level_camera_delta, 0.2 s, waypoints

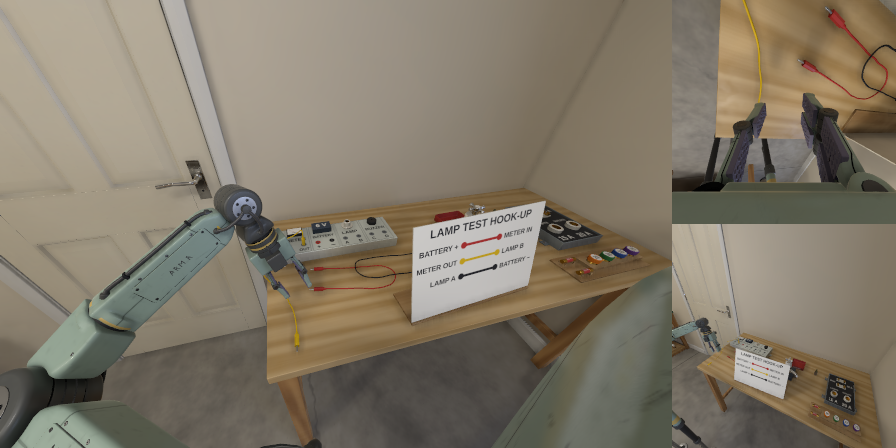R -103 446 360, 31 95 2, 81 -28 52, 46. Base. Head -33 36. Camera 554, 0 59 81, 100 0 0

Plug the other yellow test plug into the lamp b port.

R507561439495542531500 B500500500
